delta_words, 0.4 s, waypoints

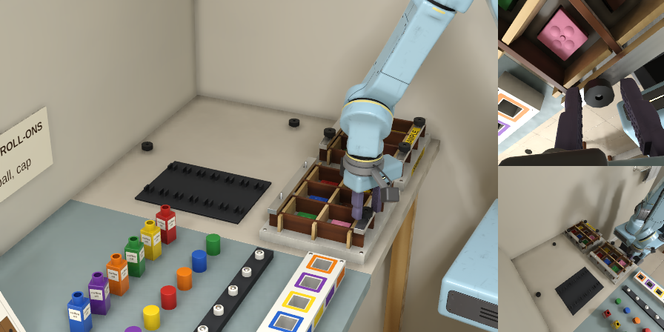R 202 776 1253, 0 100 0, 82 0 57, 34. Camera 855, 0 48 88, 100 -1 0

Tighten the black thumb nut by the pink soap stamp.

R right 14 near 7 ccw 55
